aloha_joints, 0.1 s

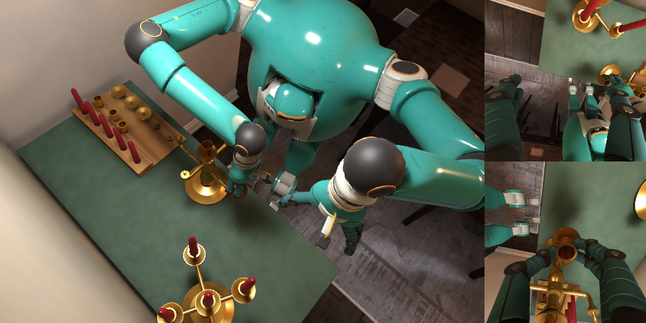R joints 114 38 -90 105 -79 75 -96, 398 7 199, 0 -1 -100, 100 9 0, 20, tips 0 -19 145, 12 19 147, -12 18 146. L joints 114 63 -61 84 -73 114 -37, 489 208 442, 0 0 -100, 0 -100 0, 126, tips 0 75 145, 12 -74 147, -12 -74 147. Torso joints 457. Base. Camera 746 138 1014, -44 -17 -88, -52 85 10
[1.995, 1.097, -1.060, 1.467, -1.272, 1.994, -0.652, 1.00, 0.000, 0.075, 0.145, 0.012, -0.074, 0.147, -0.012, -0.074, 0.147, 1.996, 0.663, -1.565, 1.838, -1.383, 1.309, -1.677, 0.16, 0.000, -0.019, 0.145, 0.012, 0.019, 0.147, -0.012, 0.018, 0.146, 0.457, 0.000, 0.000, 0.000]

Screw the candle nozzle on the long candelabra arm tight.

[1.996, 1.097, -1.060, 1.467, -1.272, 1.995, -0.651, 1.00, 0.000, 0.075, 0.145, 0.012, -0.074, 0.147, -0.012, -0.074, 0.147, 2.021, 0.663, -1.590, 1.839, -1.369, 1.286, -1.216, 0.05, 0.000, -0.009, 0.142, 0.012, 0.010, 0.144, -0.012, 0.011, 0.143, 0.457, 0.000, 0.000, 0.000]
